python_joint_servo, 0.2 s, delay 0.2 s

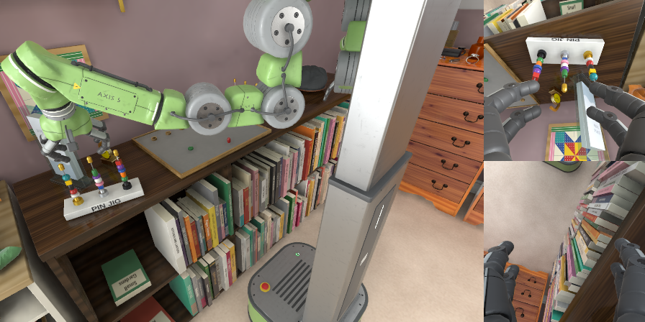R joints 62 -30 82 59 124 142 37, 252 -525 86, 0 -1 -100, 91 41 0, 126, tips 18 -74 147, 18 74 147, -18 74 147, -18 -74 147. L joints 63 -4 85 37 84 -141 -101, 394 566 216, 45 -12 -88, 26 97 0, 60, tips 18 37 139, 18 -38 138, -18 -38 138, -18 38 139. Torso joints 771. Base. Camera -303 665 549, 61 -57 -55, -69 -72 -3
right.servo_j([1.087, -0.530, 1.437, 1.021, 2.165, 2.487, 0.653])
right.gripper.move(0.126)
right.move_thumb(0.018, -0.074, 0.147)
right.move_index(0.018, 0.074, 0.147)
right.move_middle(-0.018, 0.074, 0.147)
right.move_ring(-0.018, -0.074, 0.147)
left.servo_j([1.106, -0.065, 1.480, 0.647, 1.468, -2.469, -1.770])
left.gripper.move(0.060)
left.move_thumb(0.018, 0.037, 0.139)
left.move_index(0.018, -0.038, 0.138)
left.move_middle(-0.018, -0.038, 0.138)
left.move_ring(-0.018, 0.038, 0.139)
torso.move(0.771)
base.move(0.000, 0.000, 0.000)

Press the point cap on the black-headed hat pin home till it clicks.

right.servo_j([1.087, -0.529, 1.436, 1.020, 2.165, 2.487, 0.653])
left.servo_j([1.031, -0.185, 1.518, 0.734, 1.470, -2.413, -1.765])
left.gripper.move(0.048)
left.move_thumb(0.018, 0.032, 0.131)
left.move_index(0.018, -0.030, 0.131)
left.move_middle(-0.018, -0.031, 0.130)
left.move_ring(-0.018, 0.031, 0.131)
